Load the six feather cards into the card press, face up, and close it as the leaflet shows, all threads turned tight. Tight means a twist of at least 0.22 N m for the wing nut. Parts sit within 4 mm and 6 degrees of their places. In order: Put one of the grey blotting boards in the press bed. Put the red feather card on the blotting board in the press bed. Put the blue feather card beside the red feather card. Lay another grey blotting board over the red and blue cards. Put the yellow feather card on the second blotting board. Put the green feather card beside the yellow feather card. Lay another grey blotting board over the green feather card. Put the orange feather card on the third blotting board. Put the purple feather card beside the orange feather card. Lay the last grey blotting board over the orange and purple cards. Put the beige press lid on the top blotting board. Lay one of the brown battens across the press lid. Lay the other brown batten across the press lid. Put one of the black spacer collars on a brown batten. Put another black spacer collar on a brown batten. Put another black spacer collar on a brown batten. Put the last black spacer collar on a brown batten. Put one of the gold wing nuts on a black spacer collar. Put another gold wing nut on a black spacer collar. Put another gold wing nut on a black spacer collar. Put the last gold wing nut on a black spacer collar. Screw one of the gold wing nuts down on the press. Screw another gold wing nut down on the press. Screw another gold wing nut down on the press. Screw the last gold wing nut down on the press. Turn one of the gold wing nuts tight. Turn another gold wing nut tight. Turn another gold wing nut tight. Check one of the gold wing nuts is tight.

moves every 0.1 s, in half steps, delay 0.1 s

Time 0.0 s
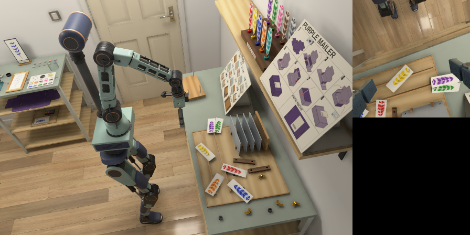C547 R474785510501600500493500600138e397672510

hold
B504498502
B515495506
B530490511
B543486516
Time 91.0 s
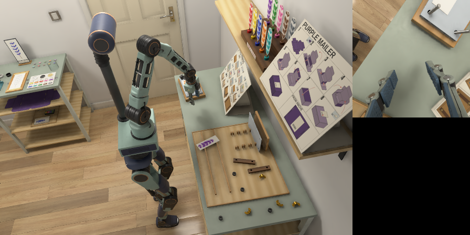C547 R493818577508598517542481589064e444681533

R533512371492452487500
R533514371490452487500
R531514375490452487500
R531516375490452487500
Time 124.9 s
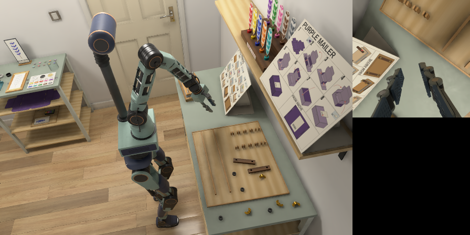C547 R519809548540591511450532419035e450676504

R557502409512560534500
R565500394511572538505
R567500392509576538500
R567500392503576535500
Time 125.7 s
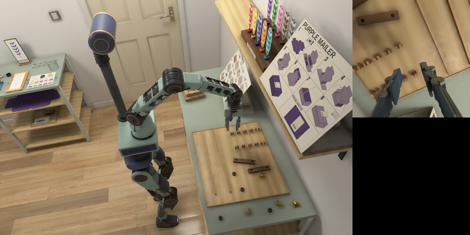C547 R547809502500600502401500514040e474693479

R571510392496578499500
R573520393498580500500
R570534396498576498500
R566548400498576498500
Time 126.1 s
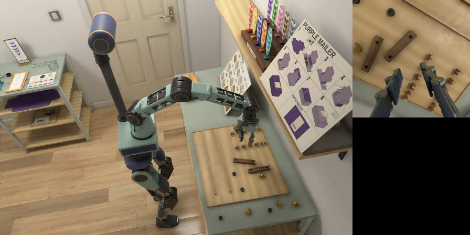C547 R562812479499600501426499567040e482703475

R563566406498578498500e550586476
R555574421498572500500e545592480
R540570439498560498500
R527552463498542498500
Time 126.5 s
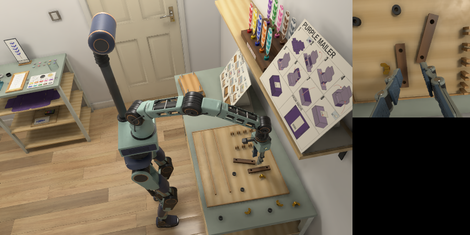C547 R575826459499600501473499596040e493722470

R515528482496520497500
R506508497498504498500
hold
hold
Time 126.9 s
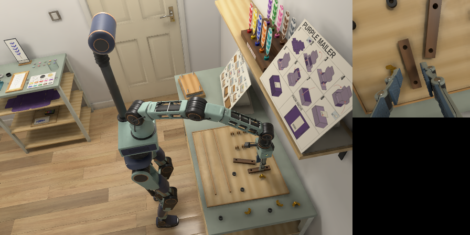C547 R577832456500600500487500599040e497730470

R510522501496498499500
R518542502492498499500
R514552504492500499500
R508544501494500497500
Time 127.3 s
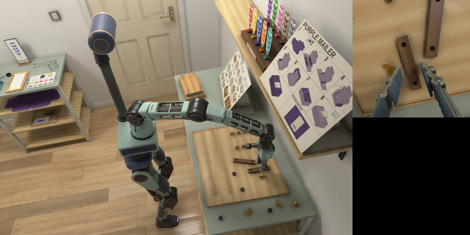C547 R580838456500600497486503599040e498734471

R502526500
R500510500498500500500
hold
hold
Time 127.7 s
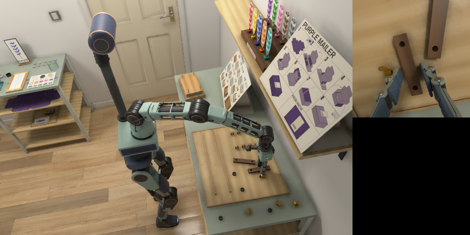C547 R580842456501600495486505599040e500737473

R500500498500500500470
hold
hold
hold
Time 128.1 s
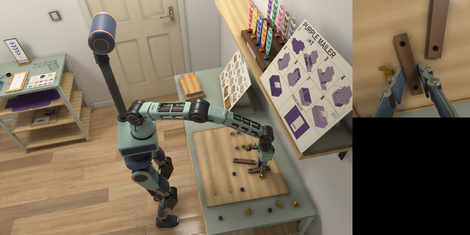C547 R580842456501600495486505599025e500737473

hold
hold
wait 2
R492468517500490500500
R479442540500478500500
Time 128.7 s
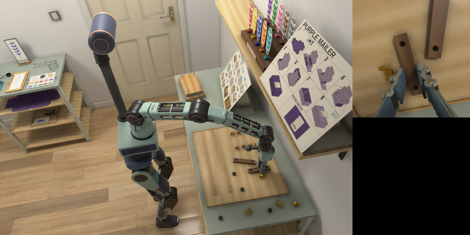C547 R580842456501600495486505599023e500737473

R460448571500464502500
R446476600501452504500
R440488613501448504500
R438488615499448504500
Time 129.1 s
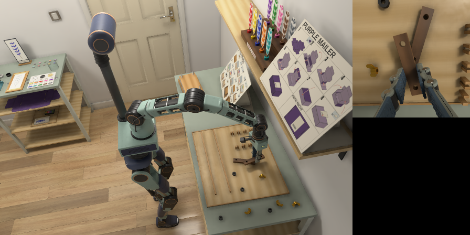C547 R572833471502600495461505592023e495720477

R436488613499448504500
R436488615501446504500
R438486613501446504500e478464525
R441488611501448504500
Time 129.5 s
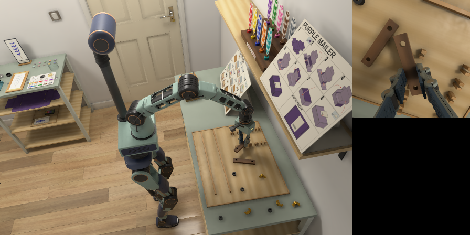C547 R559831496502600495427505569023e489707486

R438488613501446504500
R439488611501448504500
R439488611502448502500
R438488615502446502500
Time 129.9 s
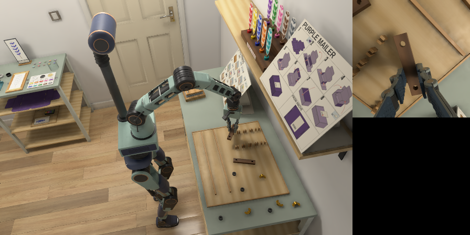C547 R545828521502600496406503535023e485701493

R440488613500448502500
R440488613499448504500
R438488613501448504500
R439488611502448502500
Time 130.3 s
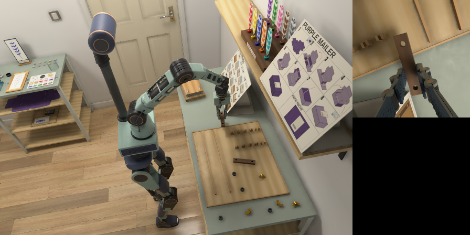C547 R532825546502600497400501494023e482698503

R438488613502448502500
R439488611502448502500
R441488611502446502500e504516545
R440488613502448500500e506520549
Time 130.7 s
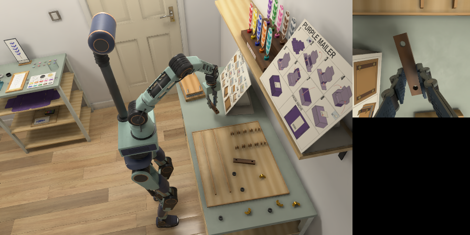C547 R518823571501600498411500455023e481699513

R440488615502448500500
R440486613502448500500
R438488613502446502500
R441488611502448502500
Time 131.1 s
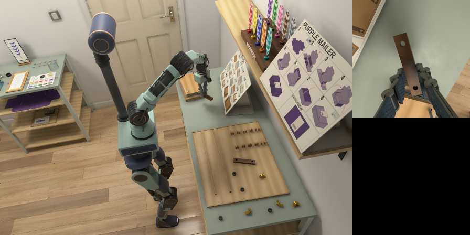C547 R505820596501600498436500423023e482704526

R440488613502448500500
R438488613502446500500
R438488613502448500500
R440488613502448500500
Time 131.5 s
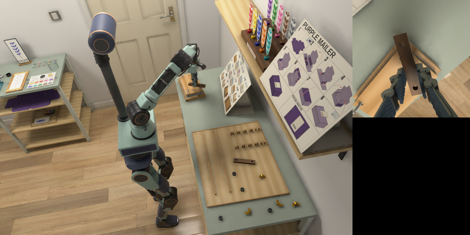C547 R491817621500600499472499404023e480712542

R440488613502446500500
R441490609502448500500
R454500587502460498500
R468510560502472498500
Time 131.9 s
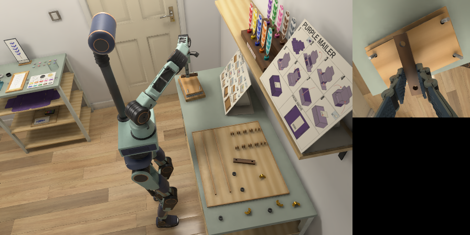C547 R478815646500600499511499401023e472725561

R484510532504484501500
hold
hold
hold
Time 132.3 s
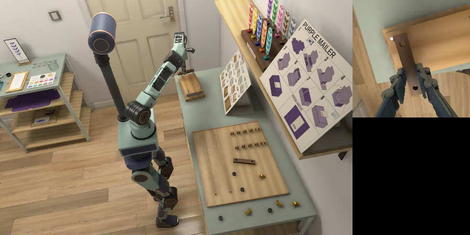C547 R474816654500600500525500403023e467730568

R504504515
R508508527
R510514530
R507514525502500500500
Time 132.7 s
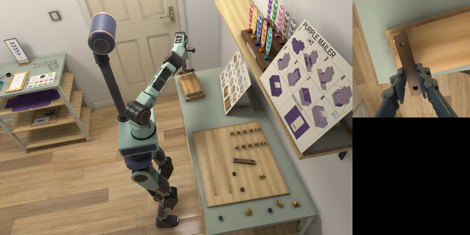C547 R475817657500600500525500403023e465733570

R504510515
hold
R502502500
R500504500
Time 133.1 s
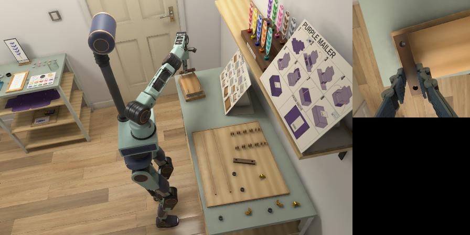C547 R476819660500600501525501403023e463738573

R500506500
R500508500
R500508500
R500508500
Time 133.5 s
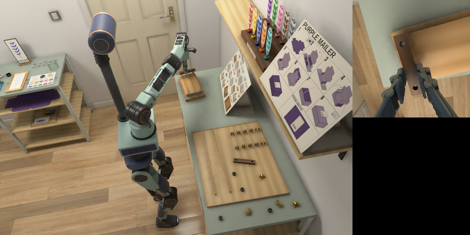C547 R476820660500600501525501403023e463738573

R500506500
hold
hold
hold
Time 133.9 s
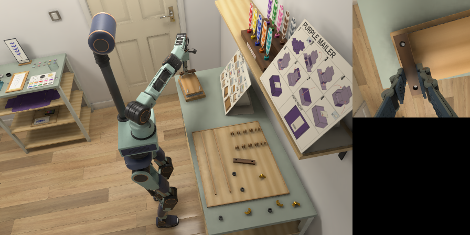C547 R476822660500600501525501403023e463739573

R500514500
R498528500
R498534500
R500528502
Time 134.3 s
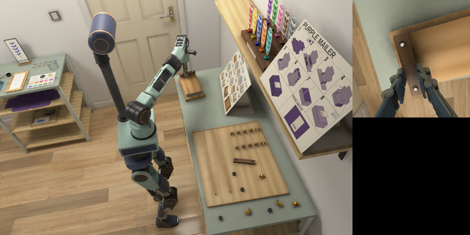C547 R476826660500600501525501403023e464740574

R500516502
R500506500500500500513
hold
R500500500
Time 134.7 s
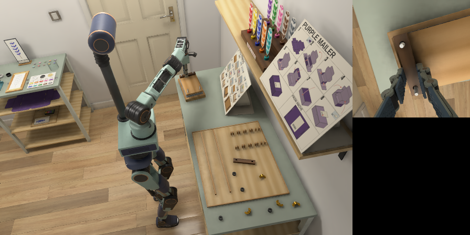C547 R476829660500600501525501403026e464742574

hold
hold
hold
R503462490500508500500e511480491
R511428477500520500500
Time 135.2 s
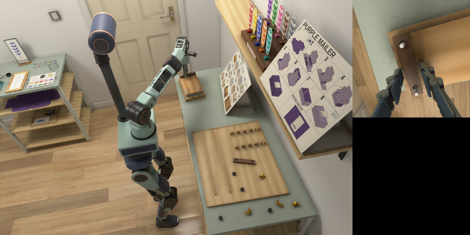C547 R476829660500600501525501403036e464742574

R530430439500538500500
R543460403498554500500
R552484386498562500500
R553494378498564500500
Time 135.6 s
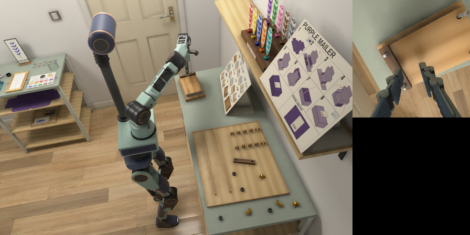C547 R481816648501600501498501400036e472727562

R552502380500564502500e537436408
R552506382500564502500e526446413
R554508380498564502500e515450419
R552508382498562502500e506452426
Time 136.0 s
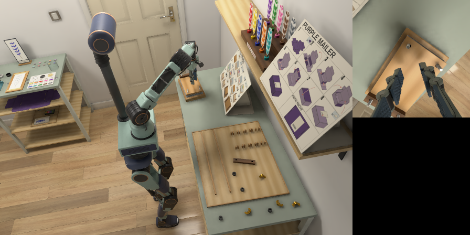C547 R493816622501600501451502413036e480711541

R552508384498562500500e499456429
R552508382498564500503
R550508384498562500500
R552508382498562500500
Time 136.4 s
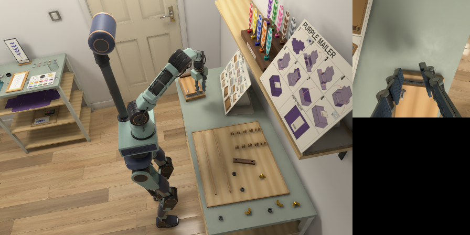C547 R504818596501600501416502445038e480701525

R554508382500562500500
R554508384500562500500
R552508382498564500500
R552508382498564500500
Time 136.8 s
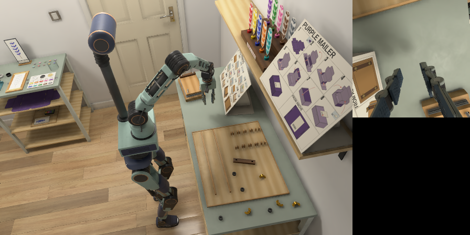C547 R516819570502600501401502490039e477694512

R552508382500562500500
R554508382500562500500
R554510380498564500500e504500454
R554508384498562498500
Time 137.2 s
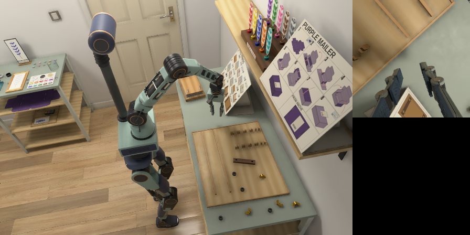C547 R527821544501600500407501538039e476692502

R552508384500562498500
R552508386500562498500
R552510380500562500500
R552510384500562500500
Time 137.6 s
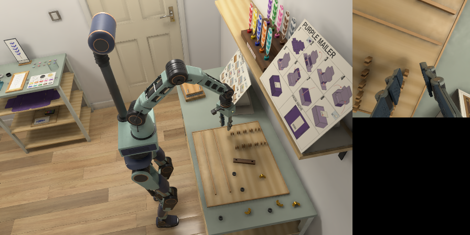C547 R539823518502600500436502577039e478694493

R552512384500562498500
R552516386498562498500
R552520386498562498500
R551524390500560498500
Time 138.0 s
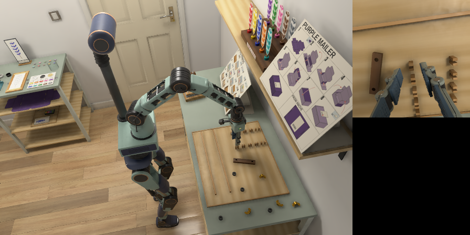C547 R550826492502600499478501598039e482699485

R540524411500548498500
R529522433500536498500
R517512466498520498500
hold
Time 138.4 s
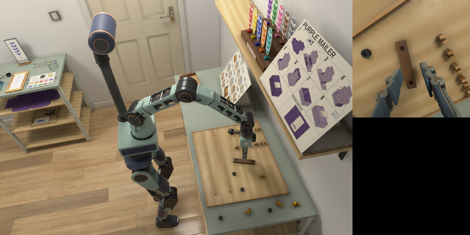C547 R559831472502600499516500599039e488708479

R500498500
hold
hold
hold
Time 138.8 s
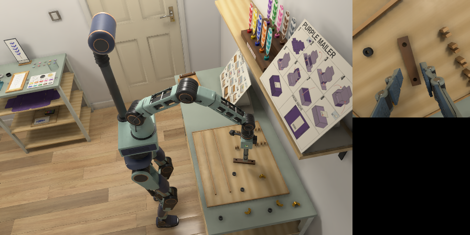C547 R560831470503600498519501598039e488709479

R496524501498500502500
R494548501497500506500
R494556501497500506500
R498546502497500504500
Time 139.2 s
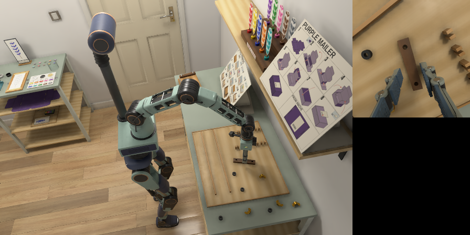C547 R559836470501600497519503598039e490712479

R498526502
R500508500
hold
R500500500500500500471
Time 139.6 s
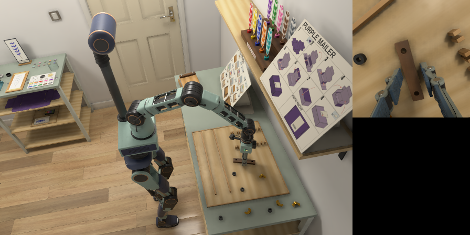C547 R559843470499600496519504598039e493716480

hold
hold
hold
hold
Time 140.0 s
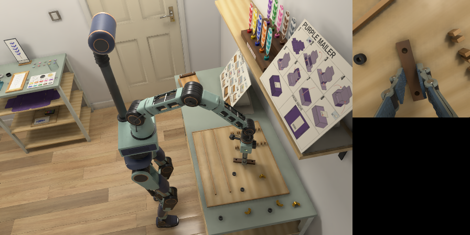C547 R559843470499600496519504598023e493716480

hold
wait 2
R492470515500498500500e484474502
R483442538500496500500
R468446572500494500500
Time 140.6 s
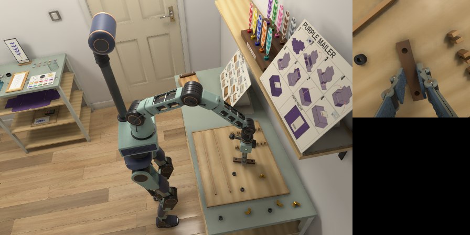C547 R558841472499600496518504598023e492714480

R456470605500492500500
R450484614500490502500
R448484616502490502500
R448484616502490502500
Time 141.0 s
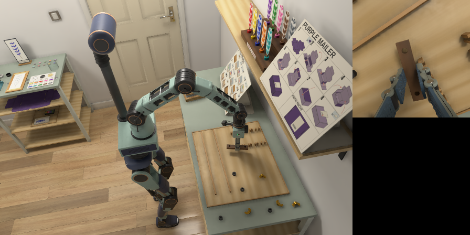C547 R550832492500600496512504599023e485702491

R448484616502490500500
R448482618502490500500
R448482616502490502500
R448484616502490502500
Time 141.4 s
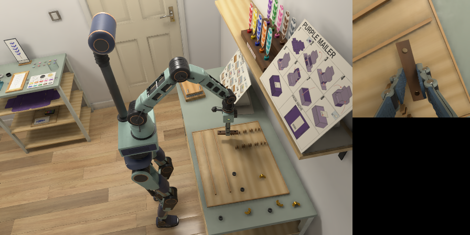C547 R538828518500600497505503600023e479695503

R448484618502490500500e478486545
R448484618502490500500
R448484614502492500500
R448484618502492500500
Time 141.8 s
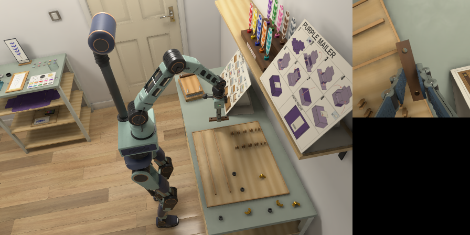C547 R527825544500600498497502600023e474692514

R448482616502490500500
R450482616502490500500
R450484614502490500500
R448484618502490500500
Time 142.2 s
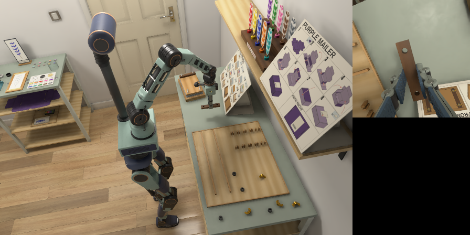C547 R515821570501600498490502600023e469691526

R448484618502490500500
R450484616502490500500
R450484616502490500500
R450484614502490500500
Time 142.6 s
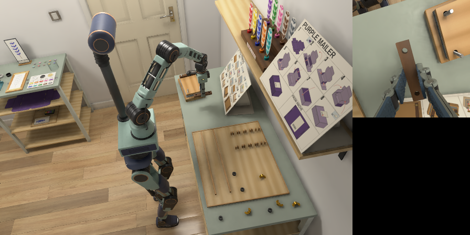C547 R504817596500600499483501598023e465694538

R451486612502492500500
R459498591502492500500e494532544
R474508559
R488508529
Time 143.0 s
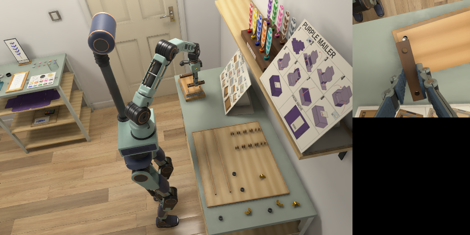C547 R493815619500600499476501597023e462701550

hold
R500500500
hold
R500500498
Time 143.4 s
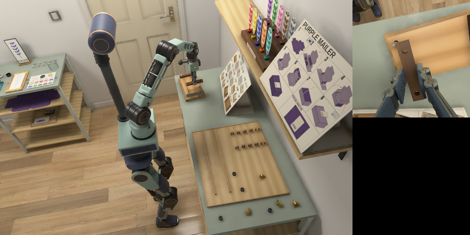C547 R492816623500600500476500597023e462703552

R496504485500498498500
R494510473
R492512471
R493512477500498500500
